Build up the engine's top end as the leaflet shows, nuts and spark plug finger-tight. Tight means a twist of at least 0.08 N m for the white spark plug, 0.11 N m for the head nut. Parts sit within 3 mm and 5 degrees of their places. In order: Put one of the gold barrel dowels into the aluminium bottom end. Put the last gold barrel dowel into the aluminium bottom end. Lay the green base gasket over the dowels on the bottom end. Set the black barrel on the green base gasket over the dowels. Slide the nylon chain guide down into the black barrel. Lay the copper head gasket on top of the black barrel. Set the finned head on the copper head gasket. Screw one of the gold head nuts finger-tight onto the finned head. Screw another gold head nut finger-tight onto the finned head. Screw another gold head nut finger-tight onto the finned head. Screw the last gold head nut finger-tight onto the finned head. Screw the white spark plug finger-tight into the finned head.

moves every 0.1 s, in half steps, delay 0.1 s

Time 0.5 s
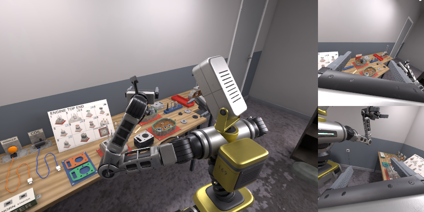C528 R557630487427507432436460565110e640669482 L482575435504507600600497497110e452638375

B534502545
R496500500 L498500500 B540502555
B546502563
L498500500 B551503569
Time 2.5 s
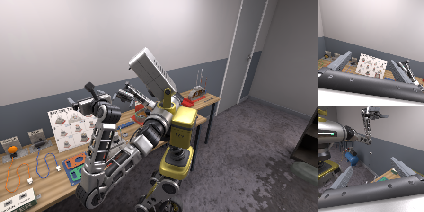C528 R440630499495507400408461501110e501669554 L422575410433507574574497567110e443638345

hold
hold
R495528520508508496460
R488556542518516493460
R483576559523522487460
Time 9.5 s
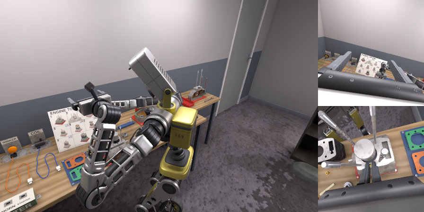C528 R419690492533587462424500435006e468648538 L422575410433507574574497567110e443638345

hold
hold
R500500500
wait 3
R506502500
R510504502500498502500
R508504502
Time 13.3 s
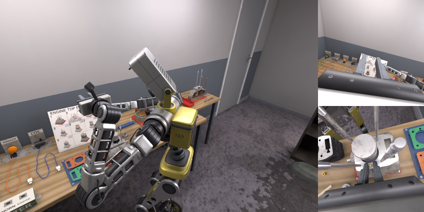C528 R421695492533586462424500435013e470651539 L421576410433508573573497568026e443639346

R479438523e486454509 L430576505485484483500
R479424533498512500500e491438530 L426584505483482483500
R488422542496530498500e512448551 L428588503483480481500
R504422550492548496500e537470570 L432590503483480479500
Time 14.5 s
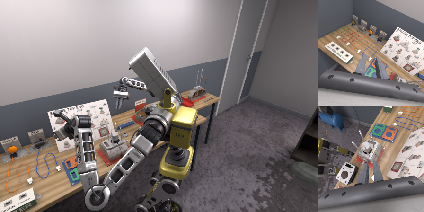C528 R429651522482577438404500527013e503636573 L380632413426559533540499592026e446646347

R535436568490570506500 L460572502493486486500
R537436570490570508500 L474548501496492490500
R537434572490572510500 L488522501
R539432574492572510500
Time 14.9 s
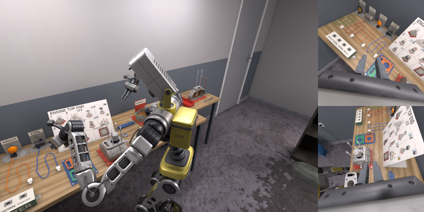C528 R437638536448570451431500572013e529629579 L371648414431569523531500595026e443650352

R543430578494572510500
R543428580495570512500
R545426580497568512500
R543436574498560510500
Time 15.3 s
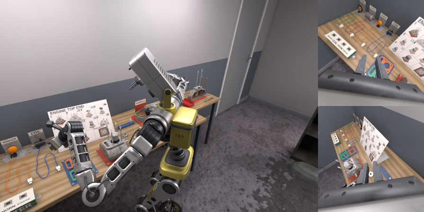C528 R446622553424563482477500597013e552617576 L371649414431569523531500595026e443651352

R535454562500550508500
R524476543500534506500
R511490518
R502498504
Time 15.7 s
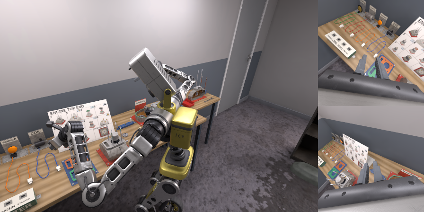C528 R454612565419558511514500599013e562613571 L371649414431569523531500595026e443651352

hold
hold
B496500505
B485500519
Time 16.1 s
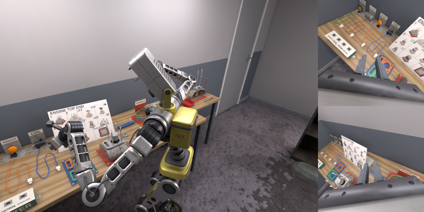C528 R454612566419557512515500599013e563612571 L371649414431569523531500595026e443651352

L502498496 B471499537
R504498496 L506496494500498500500 B459498551
L504498496 B454498557
R500500500 B457498554
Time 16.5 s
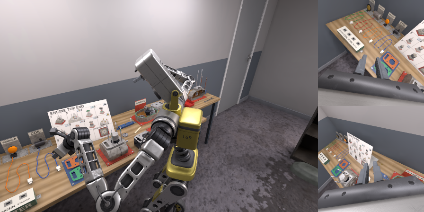C528 R453612556418558504505500600013e561612571 L385649396430569515521500598026e463650341

R498500500 B467498543
B482499525
R498502504 L496502504 B492500507
L494502504 B490500495
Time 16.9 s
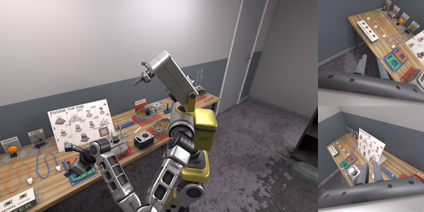C528 R455612542418557494493500600013e558613571 L408648374428569506508500600026e491650330

B478500488
L506496500 B463501484
B451501481
B443501478
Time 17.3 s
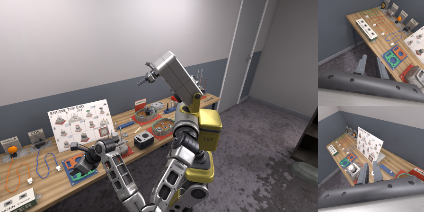C528 R466612543418558496495500600013e571612569 L413649377429569508511500599026e496650331

R504500500 L502500502500502500500 B439501476
B436502474
L500500500 B436502474
B439501475
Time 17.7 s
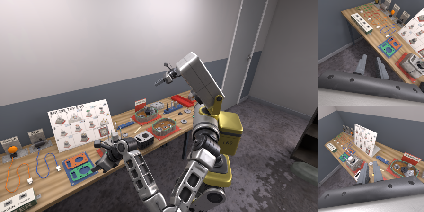C528 R499612544418557502502500600013e606612562 L435649383429569514519500598026e514650330

B445501478
B453501481
R496500500 L498502498 B463501485
B475500490
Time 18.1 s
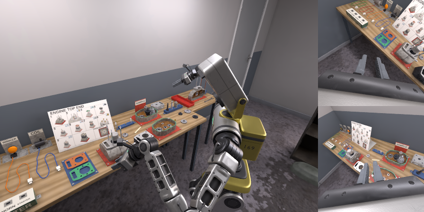C528 R530612543418557507509500600013e638612554 L455648386430569518525500597026e530650328

B488500495
B499500495
B504500489
B507500478
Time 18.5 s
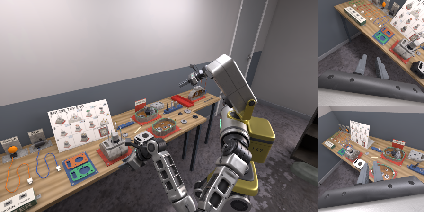C528 R539612542419557509512500599013e647612551 L461649387431569520528500596026e534650328

L500498502 B508500466
R502500502 B510499456
R502500502500502500500 B512499447
L500500502 B515499439
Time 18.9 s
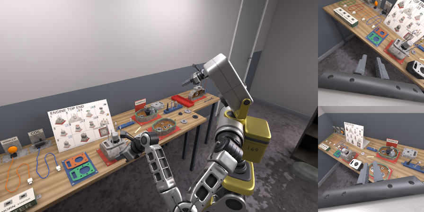C528 R546612550420557517521500598013e655612548 L454649402433569526537500593026e522650337

B517499432
L500500502 B518499427
B519499424
L502500502 B519499421
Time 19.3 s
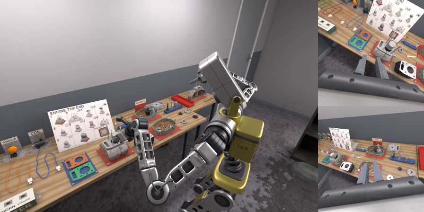C528 R566612563425557533540500591013e671612540 L445649437440570539554500584026e499650359

B519498420
B519498421
B519499423
B518499426
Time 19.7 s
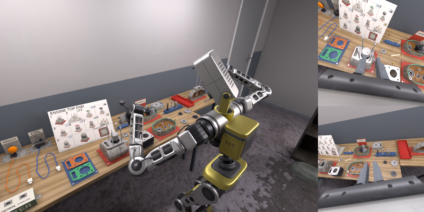C528 R591612573435557550561500579013e689612525 L445649479451570552572500569026e478651391

B517499432
B515499439
L500500498 B513499447
B511500455
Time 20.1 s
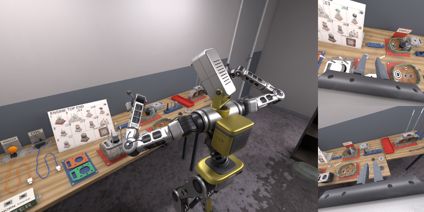C528 R615612576446557562576500565013e700612510 L452649515462570561585500553026e467651421

B509500465
R498500500 L498500498 B506500475
B503500487
R498500500 L498498496
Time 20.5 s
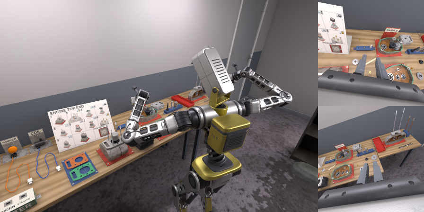C528 R628612576454557568583500556013e705612501 L459649533469570565590500543026e463651438

hold
L500500500
hold
hold
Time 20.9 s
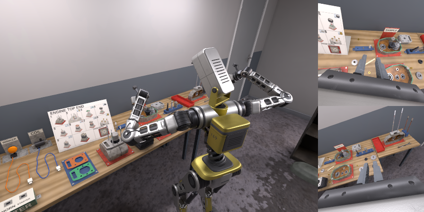C528 R628612576454557568583500556013e705612501 L459649533470569565591500542026e463650439

hold
L483528515
L469556531
L458578540
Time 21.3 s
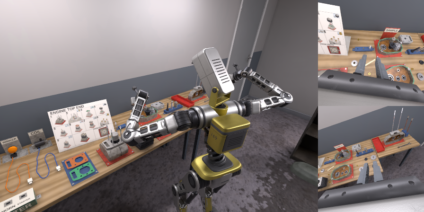C528 R628612576454557568583500556013e705612501 L457653536470570565591500542026e464651439

L454586542
L454594542
L456596540
L458596540
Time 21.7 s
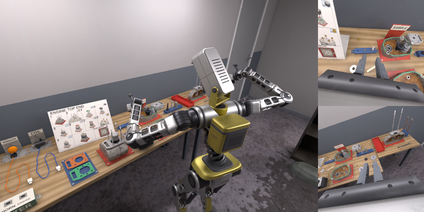C528 R628612576454557568583500556013e705612501 L448671545470570565591500542026e467657441

L458596538
L460598538
L462596536
L469584531
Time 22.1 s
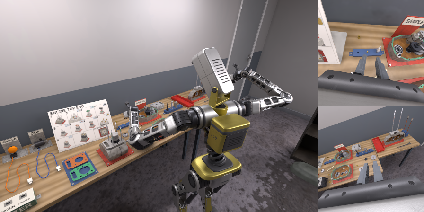C528 R628612576454557568583500556013e705612501 L439692553470570565591500542026e471663447

L475566523
L485536513
hold
hold
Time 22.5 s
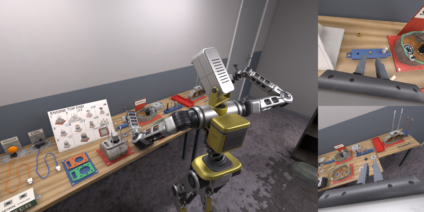C528 R628612576454557568583500556013e705612501 L435704557470570565591500542026e475666453

hold
L500500500
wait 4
L494516512
L487532523
L485540531500498500500
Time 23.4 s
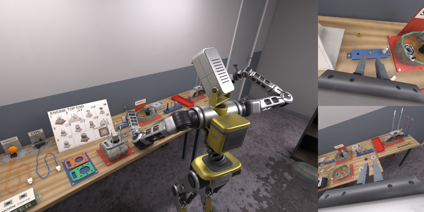C528 R628612576454557568583500556013e705612501 L434705558470569565591500542026e475667454

L483538529
L483536531
L483534529
L491520520
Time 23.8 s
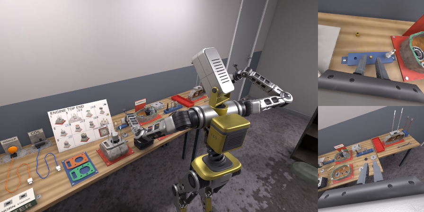C528 R628612576454557568583500556013e705612501 L431713565469570565590500543026e479666464

hold
L500500500
hold
L500502498500500500474
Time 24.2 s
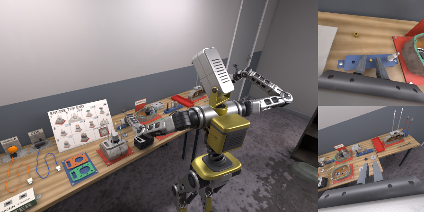C528 R628612576454557568583500556013e705612501 L430716567469569565590500543026e480665469

L500500500
hold
hold
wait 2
L500486500
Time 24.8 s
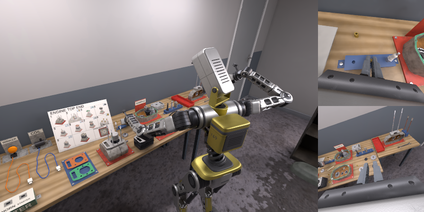C528 R628612576454557568583500556013e705612501 L430716567469569565590500543007e480665469

L500472500
L500464498
L500460498
L496442490500498500500
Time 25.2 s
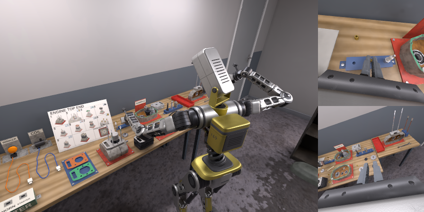C528 R628612576454557568583500556013e705612501 L430711567469569565590500543007e479664467

L493422480500496500500
L490412464500496500500
L486410449500494500500
L483414439500494500500
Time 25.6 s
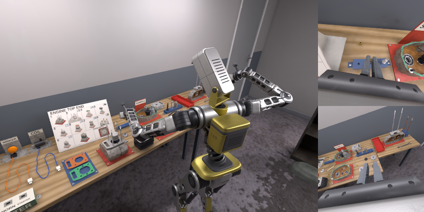C528 R628612576454557568583500556013e705612501 L429696563467569564589500545007e474662461

L481416433500494500500e472480443
L481422427500492498500
L483424423500492498500
L483428421498492500500
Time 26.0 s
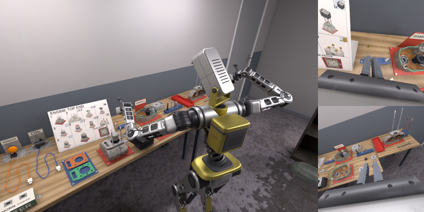C528 R628612576454557568583500556013e705613501 L425678549464569563587500550007e467657448

L483432417498492500500
L484436413500492500500
L486440411500492498500
L492448414500494498500e495446420
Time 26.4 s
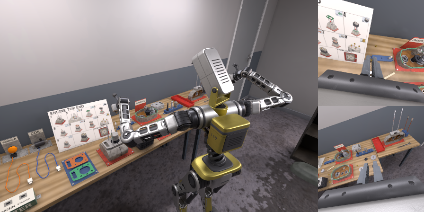C528 R628612576454557568583500556013e705613501 L421663531460569560584500555007e462648432

L497454418500494500500e505462428
L503462422500494500500e515492441
L505472422500494500500e524528457
L507480418500494500500e531552469
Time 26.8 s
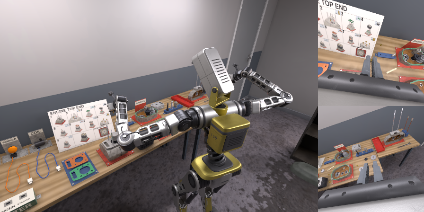C528 R628612576454557568583500556013e705612501 L420652513458569559581500559007e463641417

L516496409500492500500
L524516403498492500500
L530542409498492498500
L533564421500492498500
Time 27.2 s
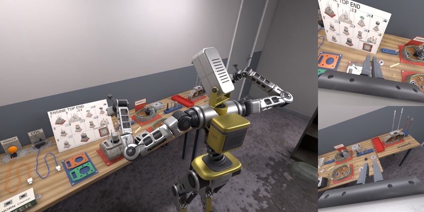C528 R628612576454557568583500556013e706612501 L424651495455569557578500562007e472655410

L530584441
L526590457
L519584473
L513576483
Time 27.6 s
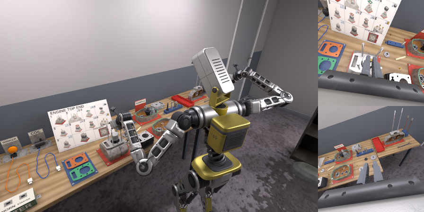C528 R628612576454557568583500556013e706612501 L430666481454569555576500565007e489670402

L508566490
L504558492498500500500
L502548494
L502542498
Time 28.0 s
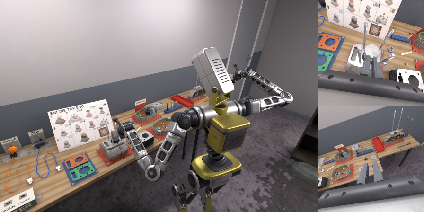C528 R628612576454557568583500556013e706612501 L432681478453569555576500565007e499675399

L502536498
L500530500
L500518500
hold
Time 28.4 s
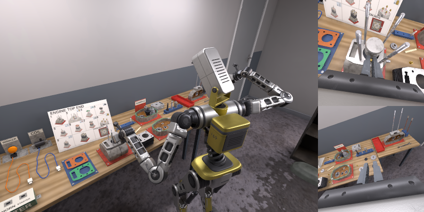C528 R628612576454557568583500556013e706612501 L432689478453570555576500565007e503677399

hold
hold
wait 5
L502506500
L504514500
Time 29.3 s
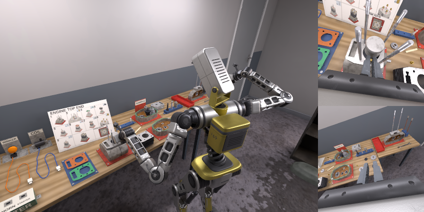C528 R628612576454557568583500556013e706612501 L432690478453570555576500565007e504677399

L502520498
L500518500
L500512500
hold
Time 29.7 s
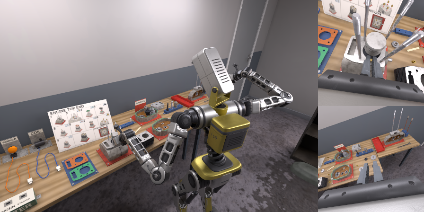C528 R628612576454557568583500556013e706612501 L433693478453570555576500565007e505678399

hold
hold
L500506500
L500510500
L500508500
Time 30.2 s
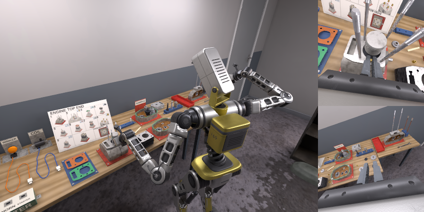C528 R628612576454557568583500556013e706612501 L433694478453570555576500565007e506678399

hold
hold
L500500500500500500510
L500500500502500500507
hold
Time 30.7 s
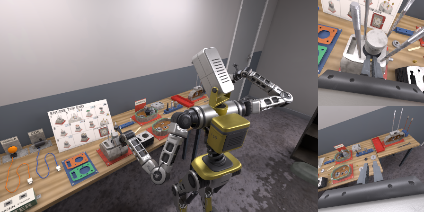C528 R628612576454557568583500556013e706612501 L433695478453570555576500565007e506678399

L500500500500500500500
L500498500
L500488500
L504474496
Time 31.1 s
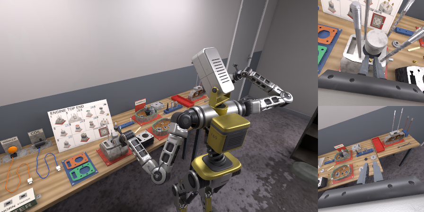C528 R628612576454557568583500556013e706612501 L433695478453569555576500565014e506678399

L519456479
L532448463
L525464471
hold
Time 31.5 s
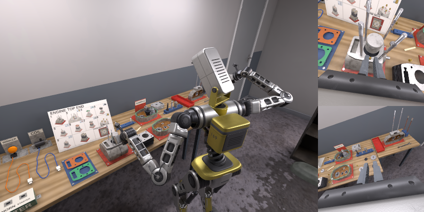C528 R628612576454557568583500556013e706612501 L436687474453569555576500565014e508676395

hold
hold
L487482473500500500540
L470468445500500500540
